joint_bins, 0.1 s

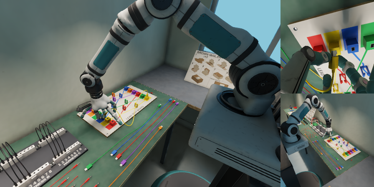R joints -16 53 90 -12 44 99, 602 116 835, -7 -17 -98, 27 -95 14, 39, tips 0 -2 141, 112 -36 129, 11 21 149, -34 46 147, -111 -36 129. Torso joints 735. Base. Camera 162 532 1367, 41 -74 -54, -85 -52 7

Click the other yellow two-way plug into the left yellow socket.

126 129 130 122 123 114 40 128 128 128 128 128 128 128 128 128 128 128 128 128 128 128 128 128 128 128
